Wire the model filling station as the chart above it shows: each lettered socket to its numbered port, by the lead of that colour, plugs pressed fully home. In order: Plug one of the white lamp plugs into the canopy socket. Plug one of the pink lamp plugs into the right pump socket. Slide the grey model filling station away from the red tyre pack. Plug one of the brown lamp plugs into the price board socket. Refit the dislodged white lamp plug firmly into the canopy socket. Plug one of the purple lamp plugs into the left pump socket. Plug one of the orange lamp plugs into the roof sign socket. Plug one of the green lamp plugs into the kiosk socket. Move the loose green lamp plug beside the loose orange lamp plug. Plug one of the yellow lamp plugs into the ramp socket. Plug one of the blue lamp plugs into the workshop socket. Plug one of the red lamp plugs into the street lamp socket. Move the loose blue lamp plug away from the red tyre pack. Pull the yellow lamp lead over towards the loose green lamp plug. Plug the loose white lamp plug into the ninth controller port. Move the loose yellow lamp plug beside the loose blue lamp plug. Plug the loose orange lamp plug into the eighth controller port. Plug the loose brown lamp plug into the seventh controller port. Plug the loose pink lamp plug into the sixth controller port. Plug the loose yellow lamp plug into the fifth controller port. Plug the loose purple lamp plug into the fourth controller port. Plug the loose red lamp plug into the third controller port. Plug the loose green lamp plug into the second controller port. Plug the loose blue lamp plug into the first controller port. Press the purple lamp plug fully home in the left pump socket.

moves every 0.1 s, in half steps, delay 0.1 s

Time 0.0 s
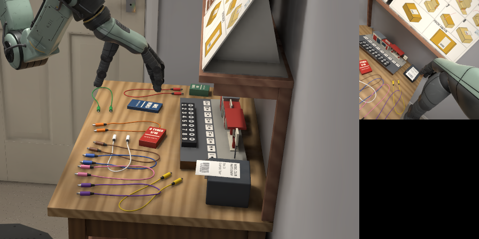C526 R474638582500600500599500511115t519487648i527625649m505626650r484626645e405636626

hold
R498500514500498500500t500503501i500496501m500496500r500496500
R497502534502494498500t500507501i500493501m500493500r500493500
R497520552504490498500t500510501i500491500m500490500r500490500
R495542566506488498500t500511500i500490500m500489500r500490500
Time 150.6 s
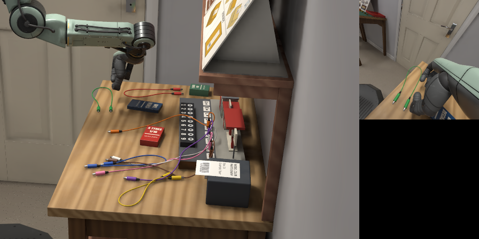C526 R453697714473596496483500599021t522528628i522585630m508552590r486548580e395630673

R500494500500488500500
R500490502500474502500
R500496504500462502500
R500504504500454500500
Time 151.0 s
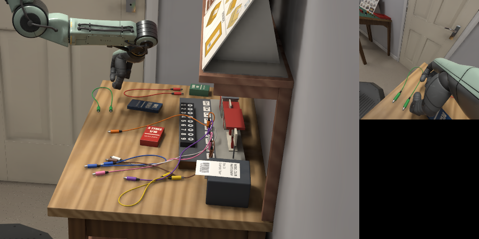C526 R453696714473596493474500596021t522528628i522585630m508552590r486548580e398629674

R500510504500444500500
R500514504500438500500
R498518504498438500500
R498520504498438500500
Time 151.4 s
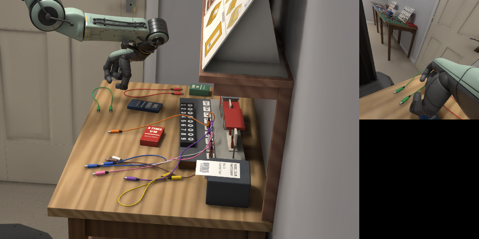C526 R453698715479596483437499577021t522528628i522585630m508552590r486548580e409625680

R498520502500442500500
R496520502500450500500
R496520500500462500500
R498516498500474500500
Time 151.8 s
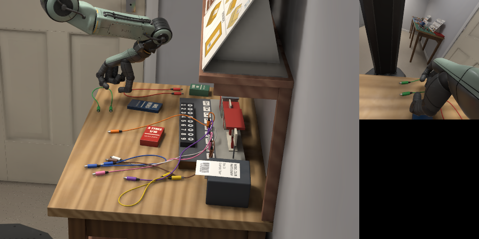C526 R453703715488596475410500543021t522528628i522585630m508552590r486548580e416620688

R498512498500486500500
hold
R500502500
hold
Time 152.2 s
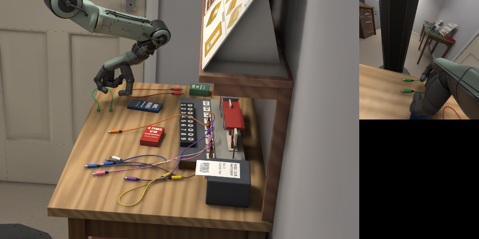C526 R453706714491596474405500531021t522528628i522585630m508552590r486548580e418619691

hold
hold
R496514492500496500500t500503500i501497500
R494528484498492500500t500505500i501495500
R492534480498490500500
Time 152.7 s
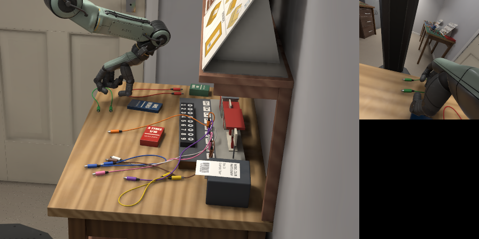C526 R453707714491596474405500530020t522528628i523584630m508552590r486548580e418619691

R492532482500492498500i500495500
R494532488i500495500
R498528494500498500500t500501500i500495500
R502516500t500502500i501495500
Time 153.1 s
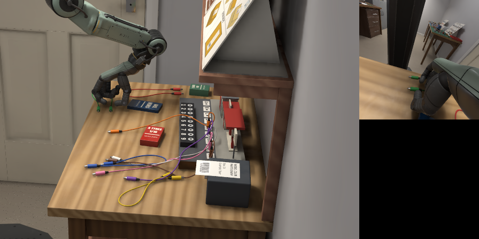C526 R451716710493596473403500525012t522533628i523577631m508552590r486548580e421617692

Rt500503500i501495500
R500500500t500504500i501495500
Rt500504500i500495500
Rt500504500i500495500
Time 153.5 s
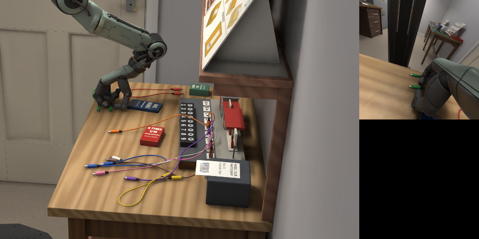C526 R451717710493596473403500524007t522536628i524572631m508552590r486548580e421616692

Rt500503500i500495500
Rt500503500i501495500
Rt500504500i501495500
Rt499500500i500499500
